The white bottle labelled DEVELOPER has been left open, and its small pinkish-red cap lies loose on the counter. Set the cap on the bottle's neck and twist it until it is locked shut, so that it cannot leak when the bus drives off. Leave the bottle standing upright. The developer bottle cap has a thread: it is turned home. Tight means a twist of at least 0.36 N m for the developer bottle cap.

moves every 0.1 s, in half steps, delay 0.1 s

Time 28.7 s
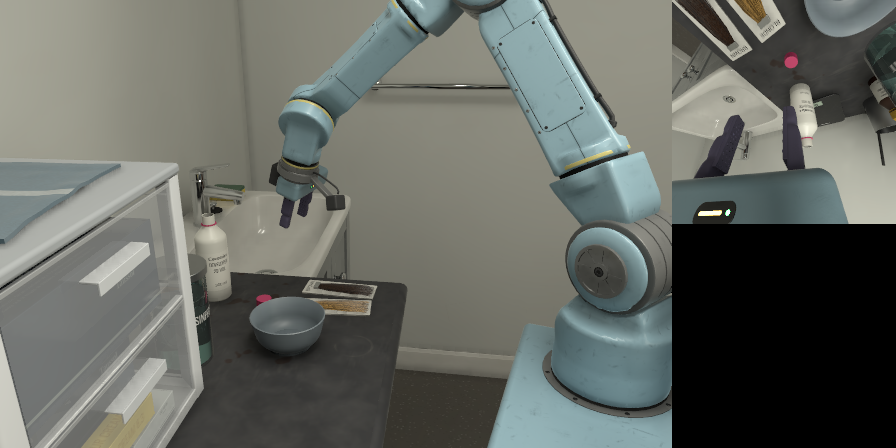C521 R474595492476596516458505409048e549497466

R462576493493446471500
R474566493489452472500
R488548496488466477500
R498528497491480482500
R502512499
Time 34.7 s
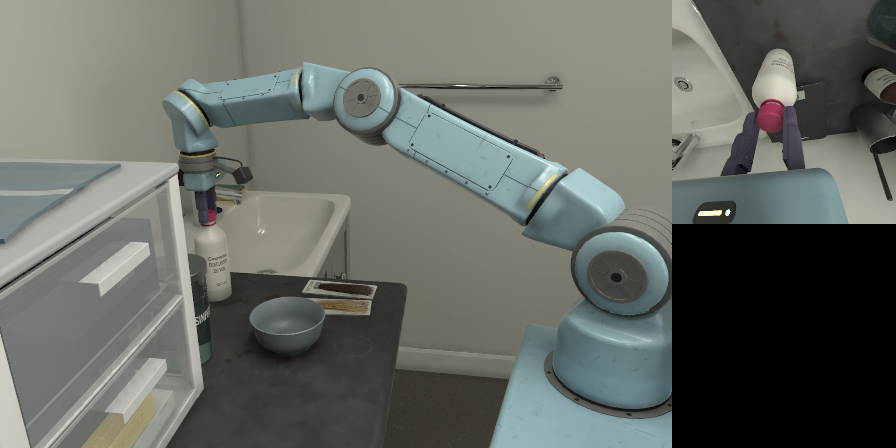C521 R438594503500600500472500404027e512540473

R490536511499592498500
R491536513499590498500
R493536514499592498500
R494536513499590498500
R495536515499590498500
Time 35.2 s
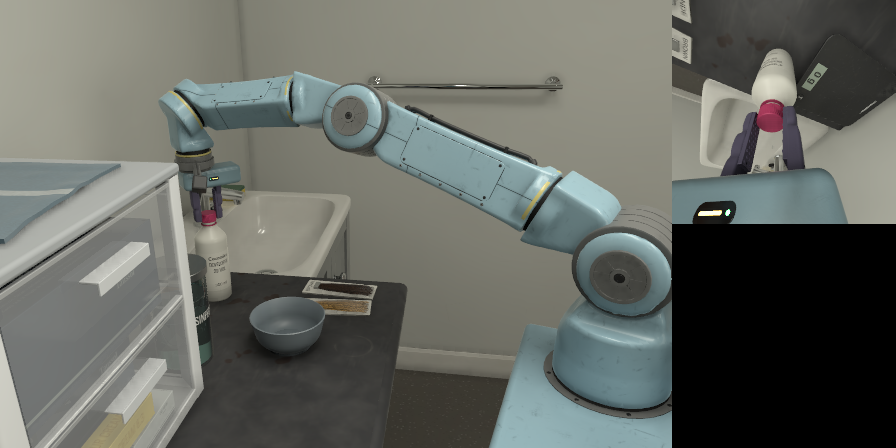C521 R436595505500600500406500466027e508545470

R498534515499590498500
R501534516501590497500
R503534515501590497500
R504534514502590499500e504506514
R507534515502590499500
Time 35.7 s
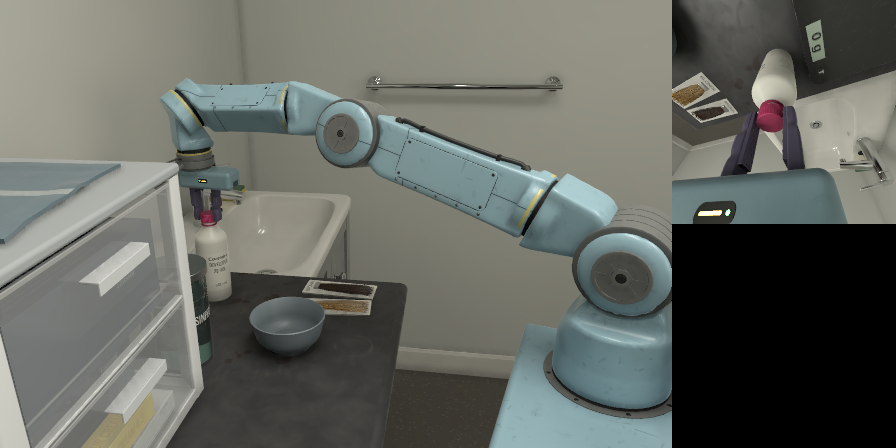C521 R436595508500600500412501548027e507548470

R508536512501590497500
R508536512501592497500
R510536508501592497500
R512534507501590497500
R510534505502582496500
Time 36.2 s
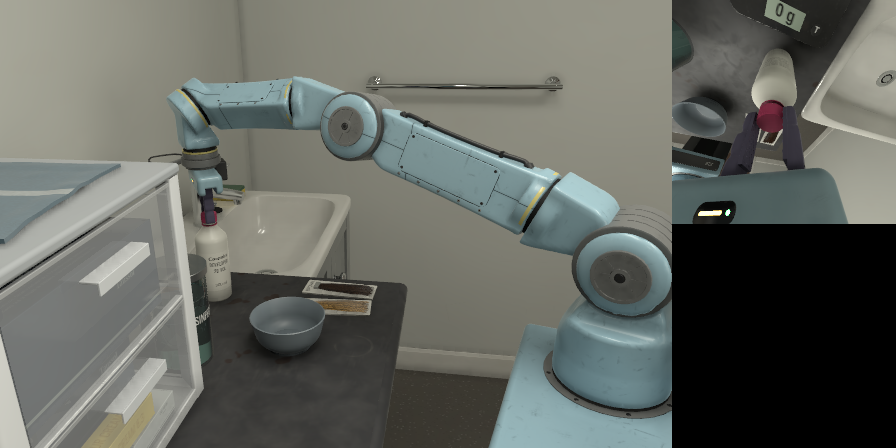C521 R438595510500600499477501597027e509544471

R509534503502574496500
R507534503502558496500
R506534501502542496500
R504534502502522496500
hold
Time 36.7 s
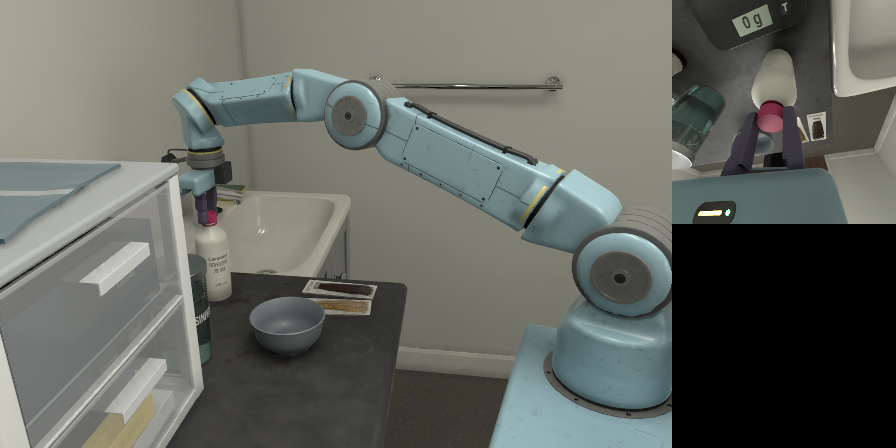C521 R440595510500600499531501595027e510540470

hold
R500520500501502497500
R501508502502502499500
R501502502
R500500500502500499510
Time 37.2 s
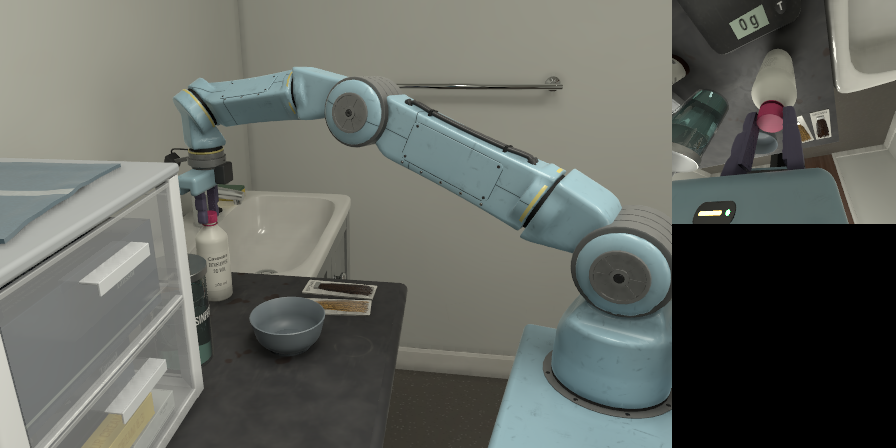C521 R440595510500600499533501594027e511539470

R500500500502500499509
hold
hold
R498498501
R499492506500494500500
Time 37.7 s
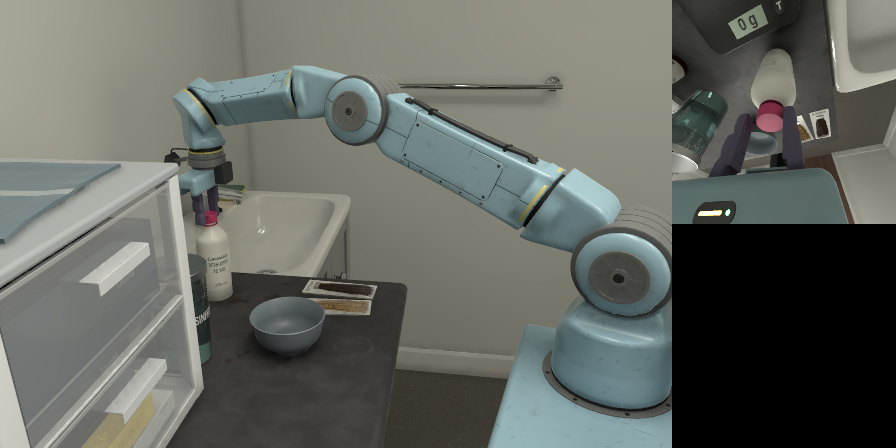C521 R440595510500600500533500594037e511539470

R499486506500488500500
R498480504500478500500
R496480500500468500500
R495484492500464500500
R496492486500468500500
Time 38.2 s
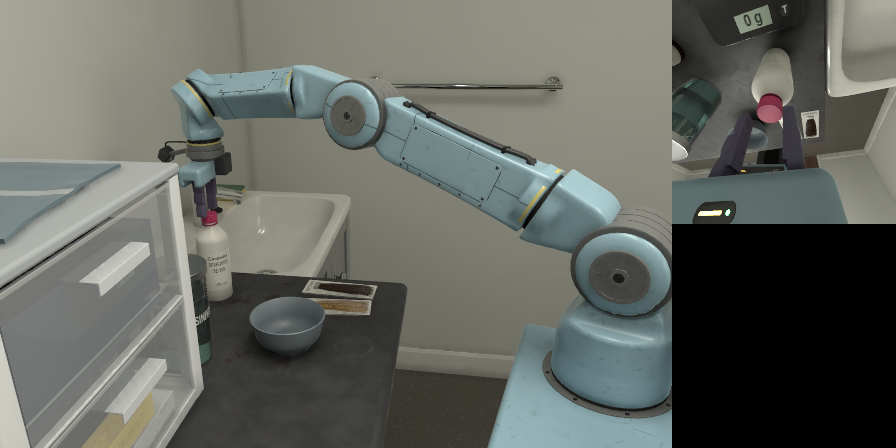C521 R439590511500600500514500599037e510541470

R496496491500480500500
R498500497
hold
R500500500500500500480
hold
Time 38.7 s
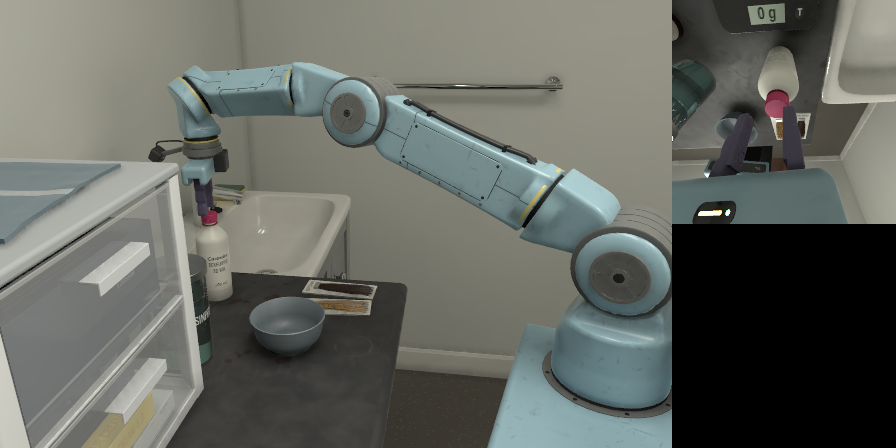C521 R439589509500600500502500600037e510540469

hold
hold
hold
hold
hold
R500508500
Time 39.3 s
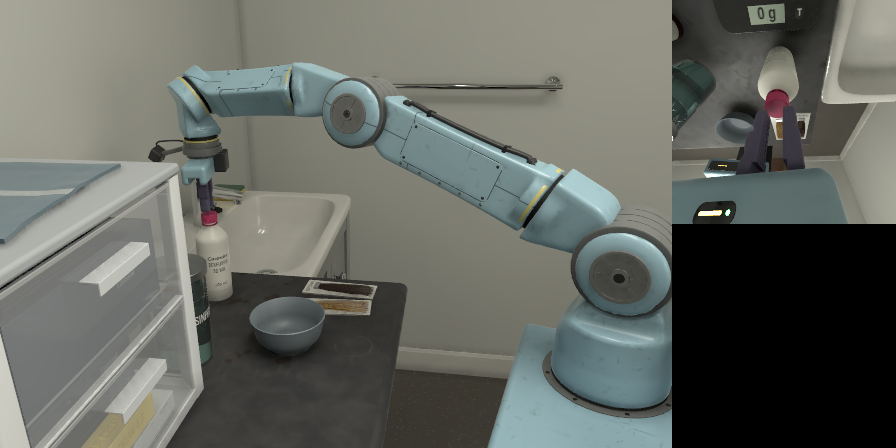C521 R439589509500600500502500600017e510540469

R500516500
R500522500499506498500
R500526500499512498500
R500536500499522498500
R500546500500530496500
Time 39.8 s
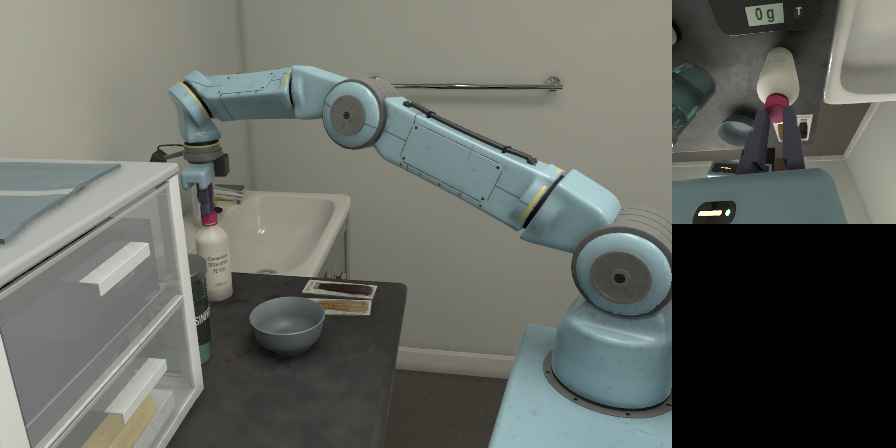C521 R439592509500600500508500600017e510540469

R500554500498534494500
R500560500498538494500e497520509
R498564501498540494500
R498564501498538494500
R498564501498538494500
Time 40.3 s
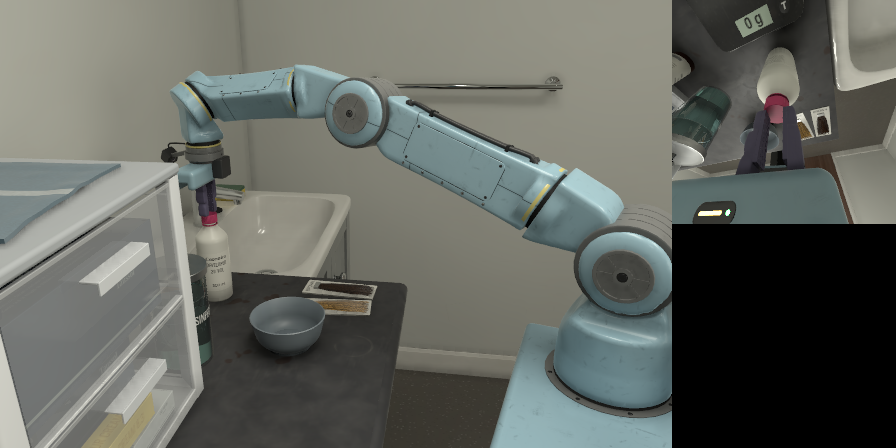C521 R439592509500600499539501592017e510541470

R499564503501534494500
R499564503501522494500
hold
hold
hold
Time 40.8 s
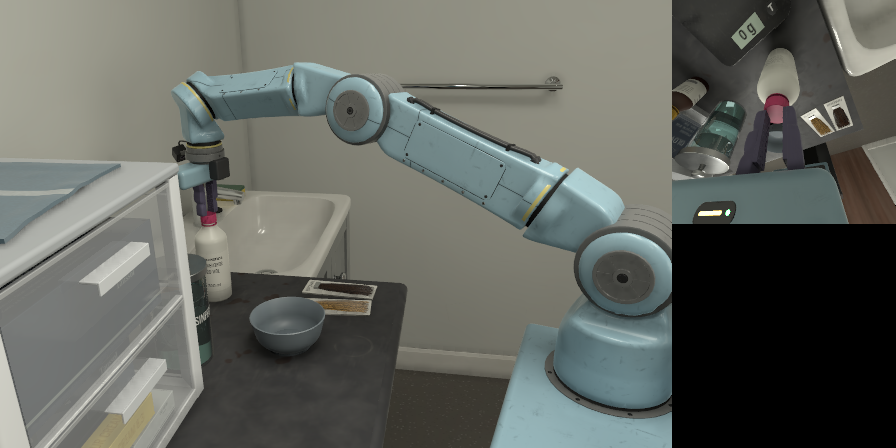C521 R440592508499600499555501584017e510539469

R499548503
R499532503500502496500
R501516502501502497500
R501498502502502499504
R503480501503502501500
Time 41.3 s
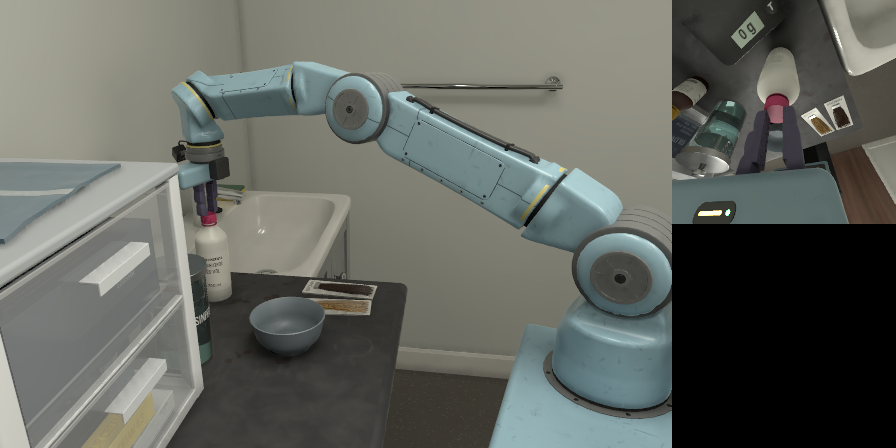C521 R440592508499600499555501584017e511538469

R506462498505498504515
R515452493508494509500
R521450489512490516518
R530454483514486522500
R532464479515484524520
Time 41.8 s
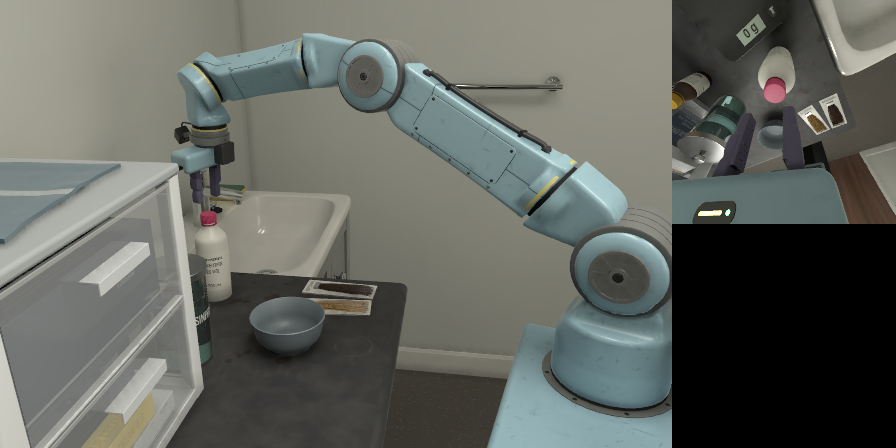C521 R443581507490599506550499586044e521518464

R532472479517484522500
R532476479520484523517
R533480481520484523500
R529484482517486520508e548446460
R520490487513490513500e527466464
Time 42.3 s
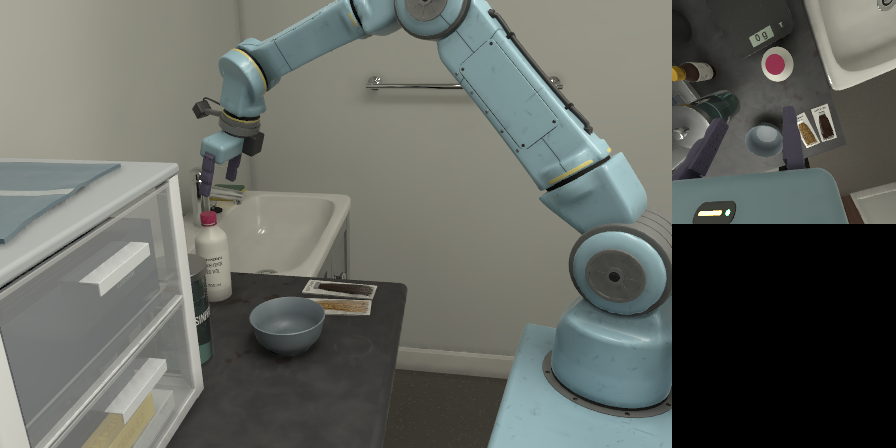C521 R452574501468593520538494592071e538498456

R513494491510494508500e517478475
R508498497505498504500e509490487
hold
hold
hold
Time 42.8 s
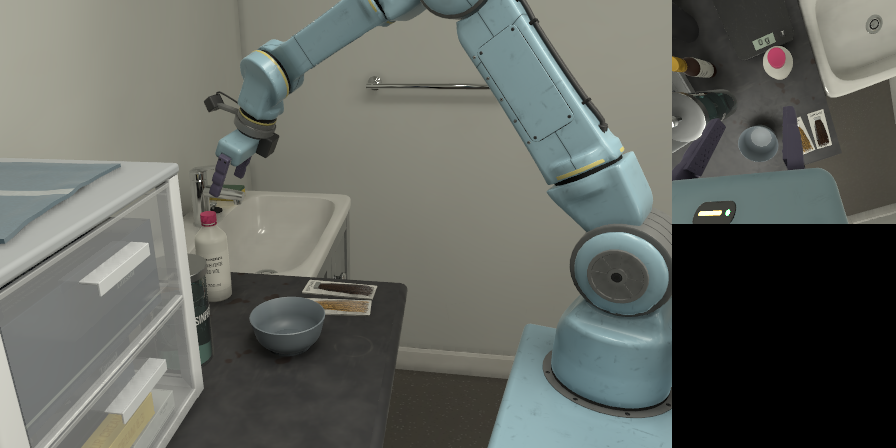C521 R455573500462589524535490593072e540495452

hold
hold
hold
hold
hold
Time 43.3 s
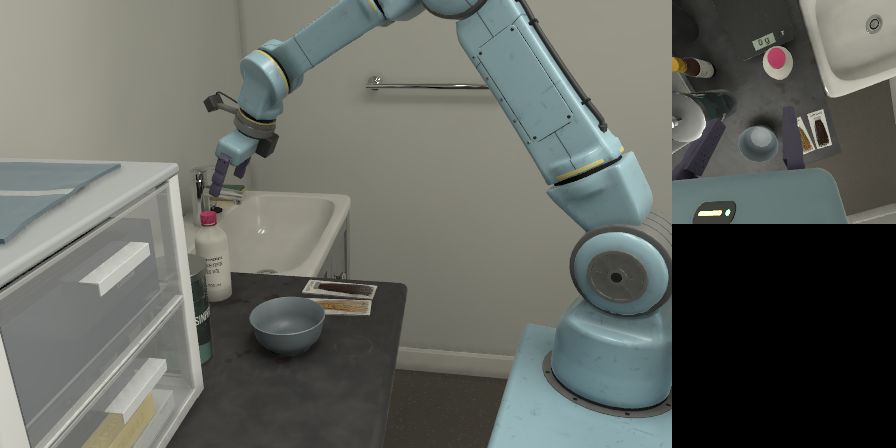C521 R455573500462589524535490593072e540495452

hold
hold
hold
hold
hold
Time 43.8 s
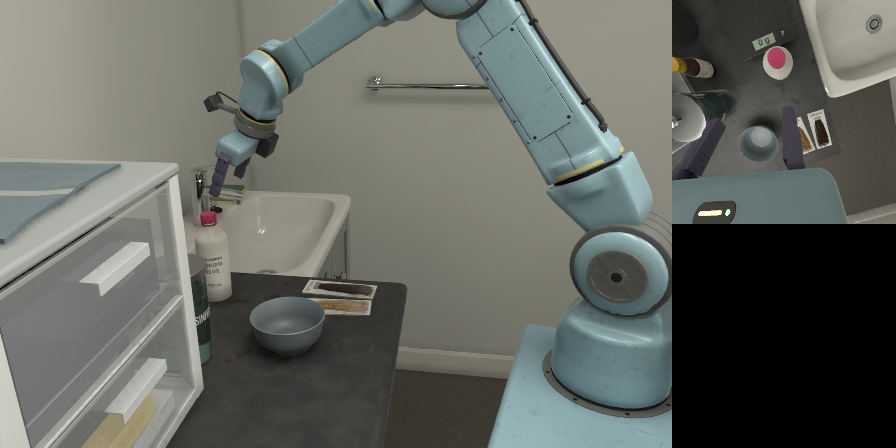C521 R455573500462589524535490593072e540495452

done
